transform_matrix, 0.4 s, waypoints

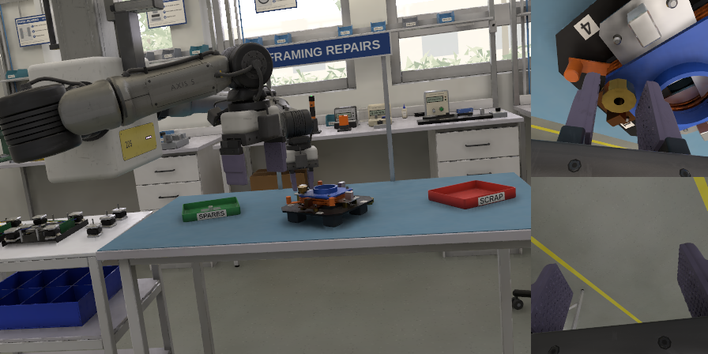R 470 -400 257, 0 0 -100, 47 88 0, 94. L 454 215 102, 0 0 -100, 97 23 0, 34. Base. Camera 677 -1312 412, -21 96 -18, 98 19 -12
right matrix: -0.882 0.472 0.002 0.470 0.472 0.882 0.003 -0.400 0.000 0.004 -1.000 0.257; gripper: 0.094
left matrix: -0.228 0.974 -0.004 0.454 0.974 0.228 -0.002 0.215 -0.001 -0.004 -1.000 0.102; gripper: 0.034
base: 0.000 0.000 0.000

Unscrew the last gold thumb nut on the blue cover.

left matrix: -0.230 0.973 -0.004 0.452 0.973 0.230 -0.002 0.215 -0.001 -0.004 -1.000 0.102; gripper: 0.002
